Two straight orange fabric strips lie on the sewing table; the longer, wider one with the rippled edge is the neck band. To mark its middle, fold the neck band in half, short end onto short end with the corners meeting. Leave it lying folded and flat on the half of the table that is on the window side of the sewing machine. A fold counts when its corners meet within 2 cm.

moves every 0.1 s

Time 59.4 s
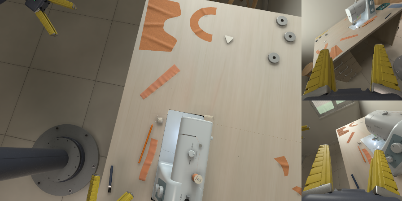C577 R468699220543524587578539450110e380701112 L412697378578530445437528428110e289693374

L500500500500500500460
L504501497500500501460
L511502492501500503460
L521505485502500505500
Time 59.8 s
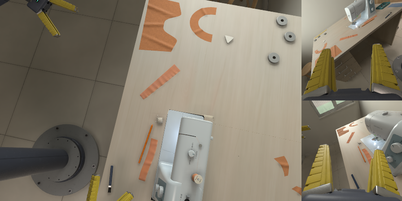C577 R468699220543524587578539450110e380701112 L415697376577533445436527428099e291693374

L530507479503500507460
L537509474504500509460
L540510472504500510460e541498501
L541511471504500510464e544499498
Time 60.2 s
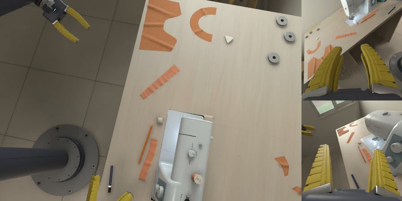C577 R468699220543524587578539450110e380701112 L431702365571546446433522430046e305692375

L541511471504500510500e545497497
L540511471504500510500e546494496
L540513471505500510500e547493494
L540514471505500510500e549493491
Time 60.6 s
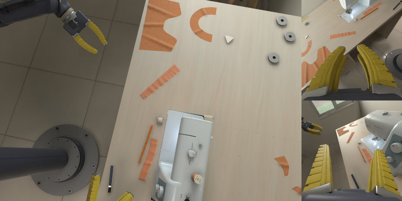C577 R468699220543524587578539450110e380701112 L449707353563559449429516431032e325691373

L539514471504500510500e550492488
L539516471504500510500e550491485
L539518471504500510500e551490482
L538519471505500510500e550490478
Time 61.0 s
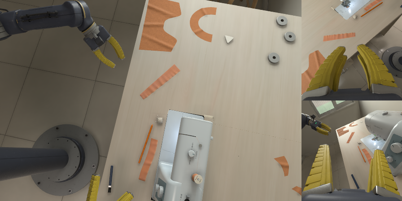C577 R468699220543524587578539450110e380701112 L466714340552570452427508432032e347687367

L536521471505500510500e550489474
L534524472504500510500e547490471
L531527474504500510500
L524525479504500508500
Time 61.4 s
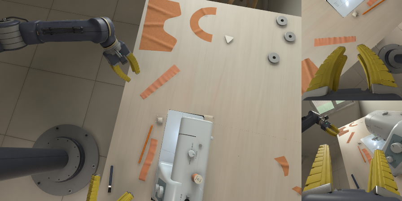C577 R468699220543524587578539450110e380701112 L480725329541580455425501433032e368682355

L516521485503500504500
L508515491
L504507496
hold
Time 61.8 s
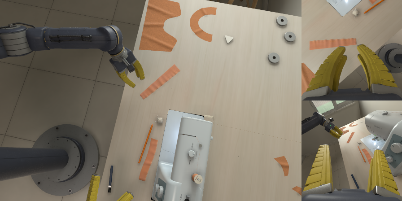C577 R468699220543524587578539450110e380701112 L484730325539581457425500433032e374682349

hold
L500501500
L504504496
L509508492500500501500
L514514486
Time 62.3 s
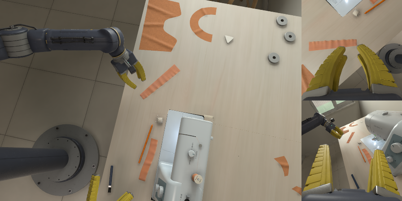C577 R468699220543524587578539450110e380701112 L486732324539581457425500433032e376681346

L518519483
L519523482
L517523484
L513521487501500499500
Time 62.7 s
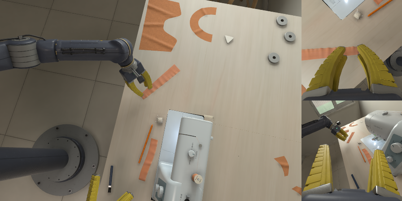C577 R468699220543524587578539450110e380701112 L493741317538581456425499434032e386680334

L510517491
L507514495
L504511497
L502509498
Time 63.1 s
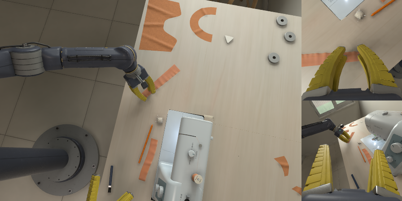C577 R468699220543524587578539450110e380701112 L496747314538581457425500434032e391678326

L501506499500500500500
hold
L500501500
hold
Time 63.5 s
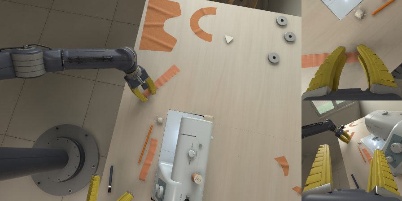C577 R468699220543524587578539450110e380701112 L496749313539581457425500434032e392677325

hold
hold
hold
hold
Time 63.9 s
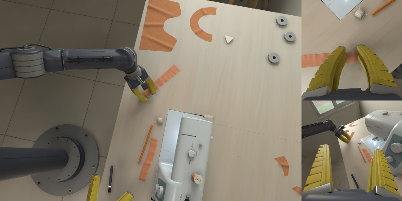C577 R468699220543524587578539450110e380701112 L496749313539581457425500434032e392677325

L500502500
hold
hold
hold
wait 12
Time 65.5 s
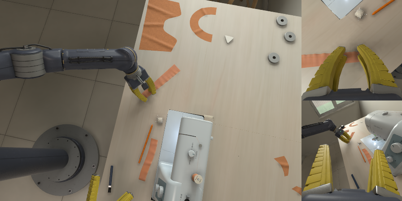C577 R468699220543524587578539450110e380701112 L497749313539582457425500434032e392677324

L499502500500500500490
L499502500500500500490
L500502500500500500490
hold
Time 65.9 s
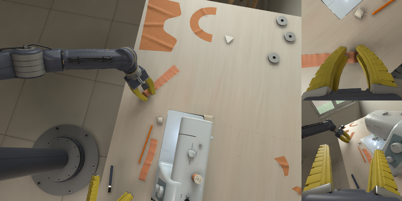C577 R468699220543524587578539450110e380701112 L497749313539582457425500434024e392677325

L500502500500500500490
L499502500500500500490
L499502500500500500490
hold
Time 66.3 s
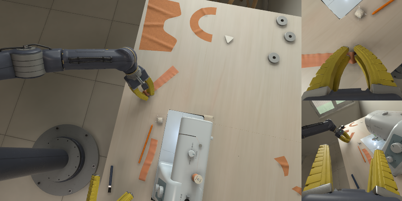C577 R468699220543524587578539450110e380701112 L496749313539582457425501434011e392677325

L500502500
hold
L500500500
L500498500499500500494
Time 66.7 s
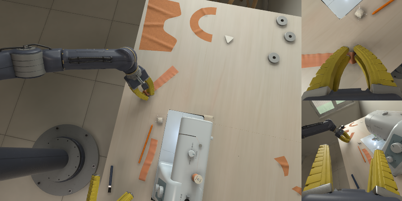C577 R468699220543524587578539450110e380701112 L496749314539582457425501434009e392677325

L500497500499500500494
L500497500500500500506
hold
hold
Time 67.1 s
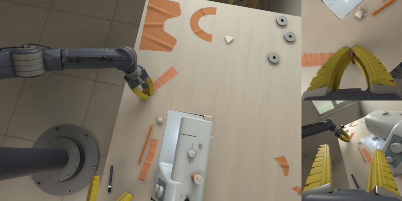C577 R468699220543524587578539450110e380701112 L496748314538582457425500434007e391677326

hold
hold
hold
L500499499500500500487
hold
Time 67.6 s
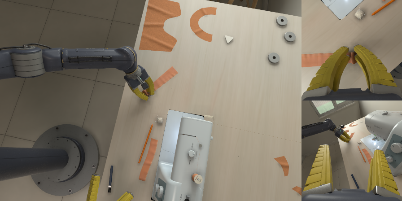C577 R468699220543524587578539450110e380701112 L496748313539582457425500434013e391677326

L500499500
hold
L500498500
L500497500
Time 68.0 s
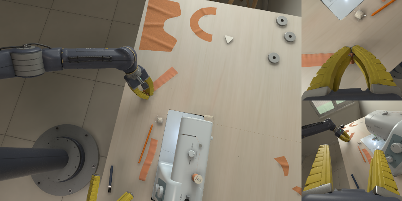C577 R468699220543524587578539450110e380701112 L496747313538582457425500434001e391678326

L498493499
L495487496
L488481490
L482477484
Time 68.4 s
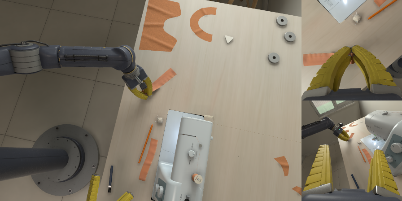C577 R468699220543524587578539450110e380701112 L494742311539582457425501433001e386681332

L477478480
L475480479
L474482477e480509519
L474482478
